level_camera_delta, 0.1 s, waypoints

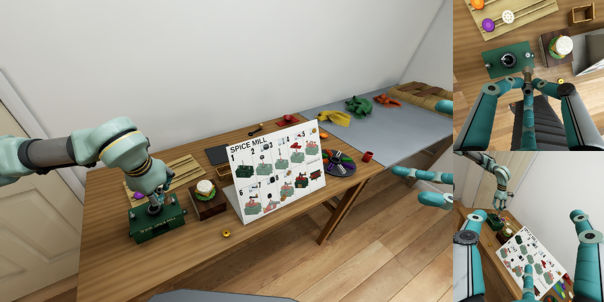R 314 205 229, -86 7 50, 50 -9 86, 142, tips 0 -82 147, 71 41 147, -71 41 147. L -187 431 349, 2 95 31, 73 -23 64, 17, tips 0 15 146, 15 -9 146, -15 -9 146. Base. Camera 667, 0 63 77, 100 0 0

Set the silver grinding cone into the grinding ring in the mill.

R501500500500500500500 L441457537475512506486t500491496i490506495m510506495 B500500500
